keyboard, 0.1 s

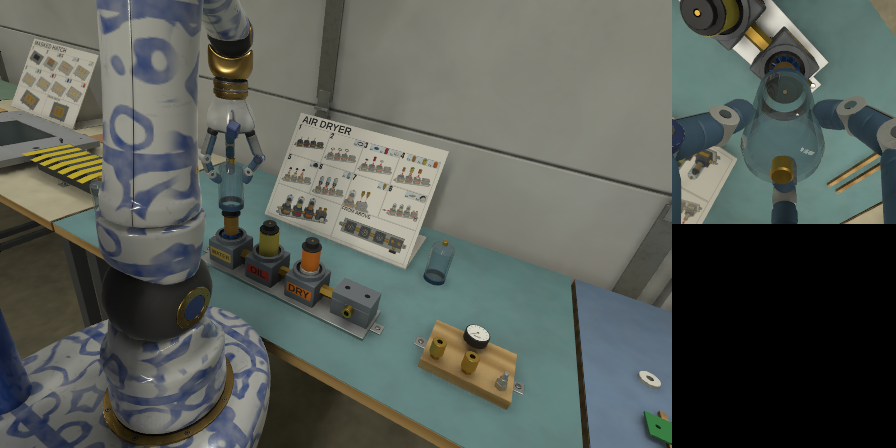R -171 297 694, 0 100 0, -97 0 24, 44, tips 0 -31 147, 26 15 146, -25 15 146. Base. Camera 510, 6 48 87, 99 -13 0

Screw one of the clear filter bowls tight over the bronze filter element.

> f7 x15
